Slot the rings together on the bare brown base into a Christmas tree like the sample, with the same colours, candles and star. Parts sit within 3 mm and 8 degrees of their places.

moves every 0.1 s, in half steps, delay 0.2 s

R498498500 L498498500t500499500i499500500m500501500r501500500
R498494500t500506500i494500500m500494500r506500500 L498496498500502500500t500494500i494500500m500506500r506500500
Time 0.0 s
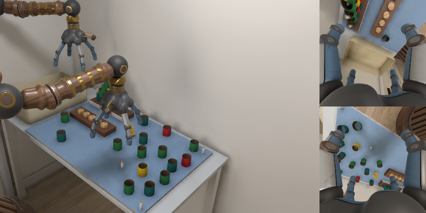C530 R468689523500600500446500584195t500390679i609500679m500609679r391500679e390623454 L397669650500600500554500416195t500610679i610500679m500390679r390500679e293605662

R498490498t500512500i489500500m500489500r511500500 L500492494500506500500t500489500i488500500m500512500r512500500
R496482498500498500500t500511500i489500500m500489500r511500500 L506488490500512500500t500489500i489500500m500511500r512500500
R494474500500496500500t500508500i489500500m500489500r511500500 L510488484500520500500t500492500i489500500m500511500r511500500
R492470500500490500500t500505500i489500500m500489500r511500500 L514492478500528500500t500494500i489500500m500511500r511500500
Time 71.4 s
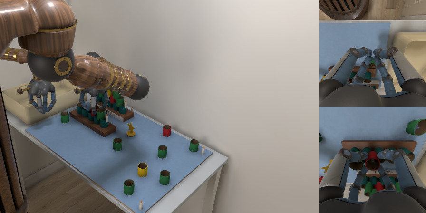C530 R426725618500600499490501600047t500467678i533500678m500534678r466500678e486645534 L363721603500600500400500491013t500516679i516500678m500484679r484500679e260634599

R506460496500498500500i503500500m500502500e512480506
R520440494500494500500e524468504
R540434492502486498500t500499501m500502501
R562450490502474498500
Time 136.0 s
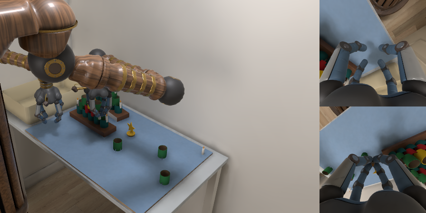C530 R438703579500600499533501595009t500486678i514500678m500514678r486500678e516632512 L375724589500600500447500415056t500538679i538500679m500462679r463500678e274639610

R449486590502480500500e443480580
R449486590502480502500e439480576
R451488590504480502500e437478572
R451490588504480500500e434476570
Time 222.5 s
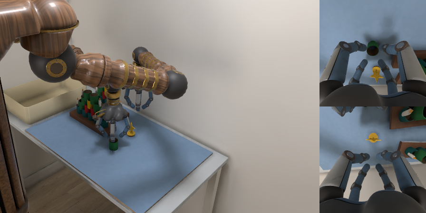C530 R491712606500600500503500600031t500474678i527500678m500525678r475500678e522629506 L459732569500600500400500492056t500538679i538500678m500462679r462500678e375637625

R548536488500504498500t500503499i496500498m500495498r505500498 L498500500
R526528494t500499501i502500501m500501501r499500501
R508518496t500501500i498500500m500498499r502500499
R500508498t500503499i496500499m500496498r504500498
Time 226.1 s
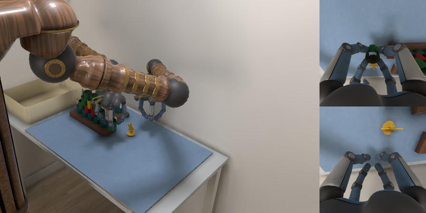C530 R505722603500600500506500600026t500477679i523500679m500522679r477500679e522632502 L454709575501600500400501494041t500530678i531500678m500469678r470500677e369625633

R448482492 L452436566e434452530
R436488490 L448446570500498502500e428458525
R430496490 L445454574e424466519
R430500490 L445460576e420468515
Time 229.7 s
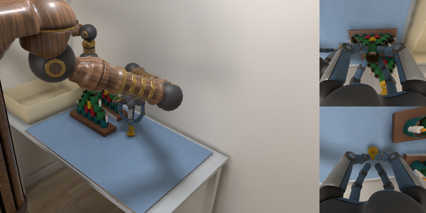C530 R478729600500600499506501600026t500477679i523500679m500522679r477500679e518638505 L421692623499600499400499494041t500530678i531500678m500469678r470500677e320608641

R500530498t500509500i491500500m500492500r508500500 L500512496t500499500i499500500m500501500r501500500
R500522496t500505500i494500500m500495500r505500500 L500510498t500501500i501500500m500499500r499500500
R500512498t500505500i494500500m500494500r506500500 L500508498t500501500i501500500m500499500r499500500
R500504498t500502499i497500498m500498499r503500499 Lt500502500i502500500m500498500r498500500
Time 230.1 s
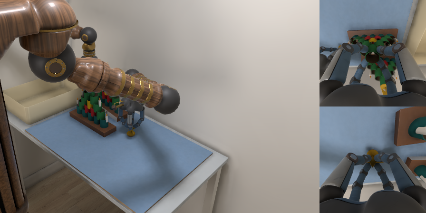C530 R478737599500600500506500600014t500484679i517500679m500517679r482500679e515642504 L421695623500600499400500494043t500531679i532500678m500468679r469500678e320610640

R500500498t500505497i493500496m500493496r507500496 L500500496t500503500i503500500m500498500r497500500
Rt500501499i498500499m500498499r502500499 L500498496t500503500i503500500m500497500r497500500
Rt500503499i495500498m500495498r505500498 L498486496t500504500m500497500
R500496498t500504498i493500497m500493497r507500497 L496472498m500497500r498500501
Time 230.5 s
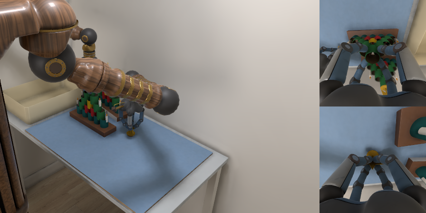C530 R478738600500600500506500600008t500486678i514500678m500514678r486500678e515643504 L421696623500600499400500494047t500533679i535500678m500467679r467500678e320611640

R500486496 L482454498i501500500r498500501e486470504
R500470498t500504498r506499497 L464444496t500501500r498500501
R494442500i494501497e512472508 L438452492500498500500
R486420502500498500500e512462514 L412470489t500503500i503500500m500497500r496500500
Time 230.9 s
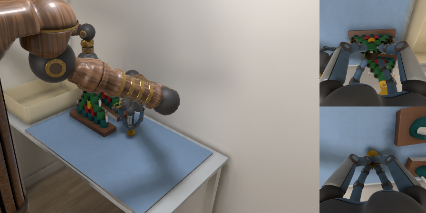C530 R478735600500600500506500600007t500487678i513499678m500513678r487500678e516642504 L417687623500600499400500494054t500537679i536500678m500463679r464500679e315605640

R474410508e508460524 L398488491500498500500t500504500i504500500m500496500r496500500
R460408514498496500500e500462534 L396500491t500503500
R450412518498496500500e492464542 L398508491t500505500i505500500m500495500r495500500
R444418522500496500500e488464546 L400514491500498502500t500503500m500497500
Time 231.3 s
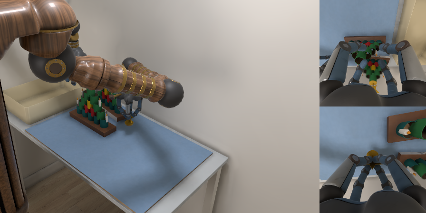C530 R472716602500600500504500600007t500487678i513500678m500513678r487500678e518633508 L396684621500600500400500493061t500540679i540500678m500460679r460500679e293602634

R440422522500494500500e482466552 L404518491t500506500i507500500m500494500r493500500
R436424524e476466556 L410520491500498500500t500504500
R432426526500496502500e470466560 L424522491500498500500
R428430525500494502500m502495497r505498497 L444524494
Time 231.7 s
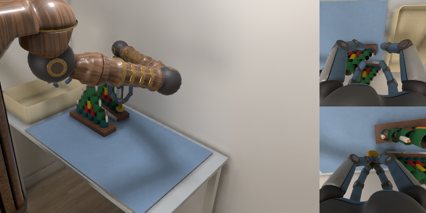C530 R461701606500600500501500600007t500487678i513500678m500513678r487500678e516627516 L377687620500600500400500492071t500546679i545500678m500455679r455500679e277601626

R430432526500494500500 L468522494
R428434527500494500500 L488518496
R426438529500494500500e452464562
R424442527500494500500e450462560
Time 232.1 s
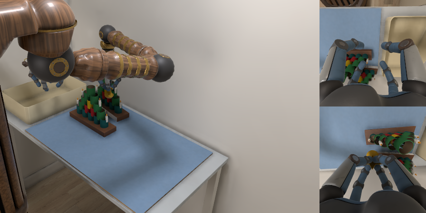C530 R443683614500600500496500600007t500487678i513499678m500513678r487500678e507618531 L366693619501600500400501491074t500547679i548500678m500453679r452500679e264603616

R426448525500494500500e450466554 L500498496
R432462524500494502500
R446482518
R462502512502498500500
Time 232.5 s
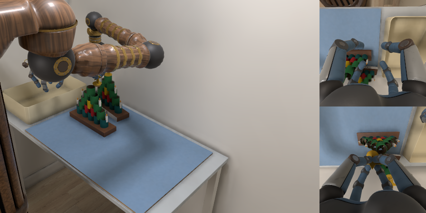C530 R429673620500600500492500600007t500487678i513499678m500513678r487500678e499612541 L366693619500600500400500491074t500547679i548500678m500453679r452500679e264603616

R482514504502498500500
R494516498
R500510496
hold
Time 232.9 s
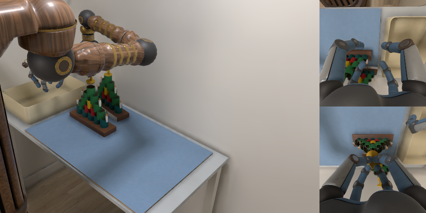C530 R421675622500600500490500600007t500487678i513499678m500513678r487500678e492612546 L366693619500600500400500491074t500547679i548500678m500453679r452500679e264603616

Ri493502497r505498498
hold
hold
R500506500
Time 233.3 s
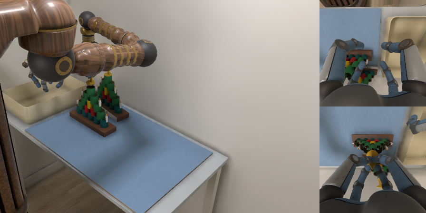C530 R421675622500600500490500600007t500486678i513500678m500513678r487500678e492613545 L366693619500600500400500491074t500547679i548500678m500453679r452500679e264603616

R500514500498502500500
R500516498
R500514498
R500514496
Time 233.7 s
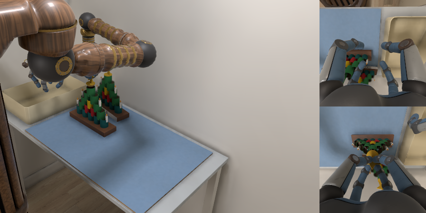C530 R421678623500600499491501600007t500486678i513500678m500513678r487500678e491614546 L366693619500600500400500491074t500547679i548500678m500453679r452500679e264603616

R500512496i495501497m502496498r504498498
R500510496t500501499i498500499m501499499r501499499
R500508496t500499500i501500500m500501500r499500500
R500506496t500499500i501500500m500501500r499500500e496496504
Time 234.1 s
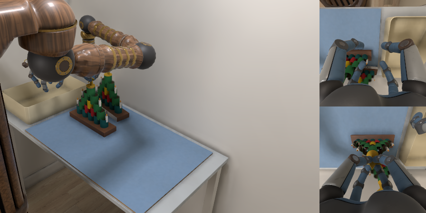C530 R421681623500600499491501600008t500486678i513500678m500514678r486500678e491616545 L366693619500600500400500491074t500547679i548500678m500453679r452500679e264603616

R500504498t500498500i502500500m500502500r498500500
Rt500497500i503500500m500503500r497500500
R500500496t500494500i508501500m501506500r493500500
Rt500494500i508501500m501506500r493500500
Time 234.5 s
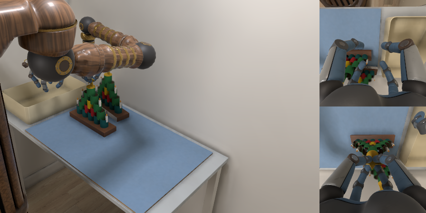C530 R421682623500600499491501600012t500484678i514499679m499515678r485500678e491615545 L366693619500600500400500491074t500547679i548500678m500453679r452500679e264603616

R500496496m500505501
R500484496t500498501m500503501
R500466496
R500440496
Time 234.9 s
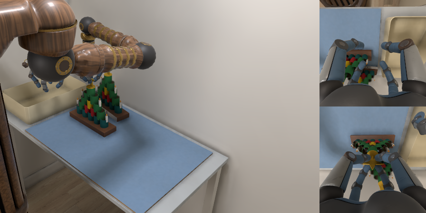C530 R421681623500600499491501600025t500478678i522500678m500522678r478500678e491615545 L366693619500600500400500491074t500547679i548500678m500453679r452500679e264603616

R500418494
R496402486e502446512
R490400476t500497499i503500500m500503500r497500500e504438510
R482410456t500494499i506500500m500507500r494500500e510428504
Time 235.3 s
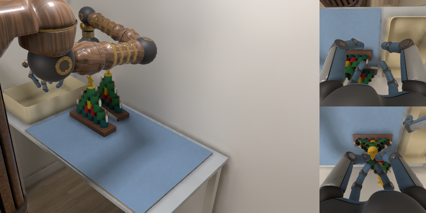C530 R421665622500600499491501600025t500477679i523500679m500522679r477500678e492607547 L366693619500600500400500491074t500547679i548500678m500453679r452500679e264603616

R472428436t500498500i502500500m500503500r497500500e516438496
R465458418500498500500t500494501i506500501m500506501r494500501e512472494
R459488406t500496500i504500500m500504500e512488492
R459512402t500491500i509500500m500509500r491500500e514496490
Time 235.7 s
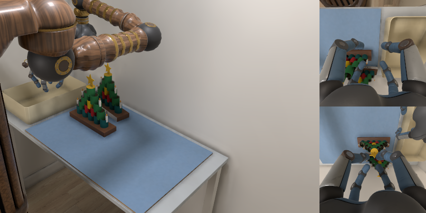C530 R416650612500600500491500600034t500473679i527500678m500527679r473500678e495596546 L366693619500600500400500491074t500547679i548500678m500453679r452500679e264603616

R461528406t500498500i502500500m500502500r498500500e506514494
R461540410t500495500i506500500m500506500r494500500e502530496
R463546416t500491500i510500500m500510500r490500500e502532496
R470546432t500487500i514500500m500514500r486500500
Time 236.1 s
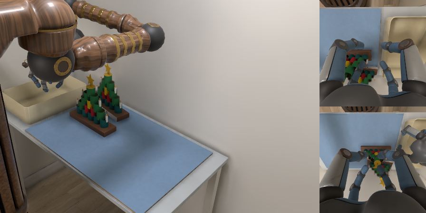C530 R406655589500600500490500600048t500466679i533500679m500533679r466500679e499597544 L366693619500600500400500491074t500547679i548500678m500453679r452500679e264603616

R478542450
R488532470t500495500
R496522486
hold
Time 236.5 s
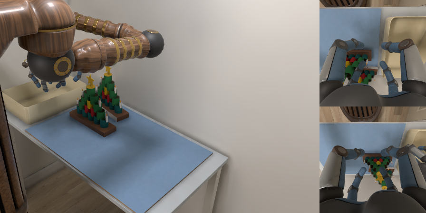C530 R401664578500600500490500600074t500453679i547500679m500547679r453500679e498603543 L366693619500600500400500491074t500547679i548500678m500453679r452500679e264603616

R500502496
hold
R500498496502500500500
hold
hold
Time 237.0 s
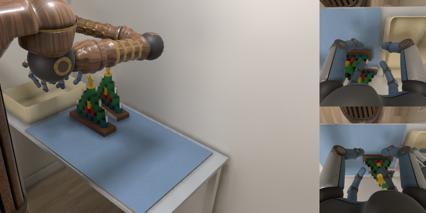C530 R401665578500600499490501600075t500453679i547500679m500547679r453500679e498604543 L366693619500600500400500491074t500547679i548500678m500453679r452500679e264603616

hold
hold
hold
hold
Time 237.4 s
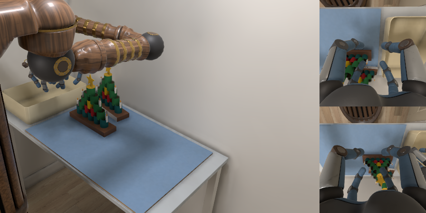C530 R401665578500600500490500600075t500453679i547500679m500547679r453500679e498604543 L366693619500600500400500491074t500547679i548500678m500453679r452500679e264603616

hold
hold
hold
hold
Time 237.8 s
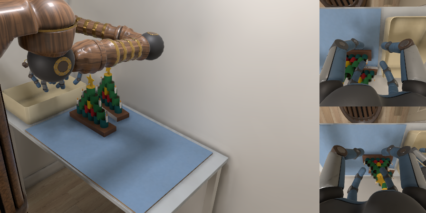C530 R401665578500600500490500600075t500453679i547500679m500547679r453500679e498604543 L366693619500600500400500491074t500547679i548500678m500453679r452500679e264603616

done
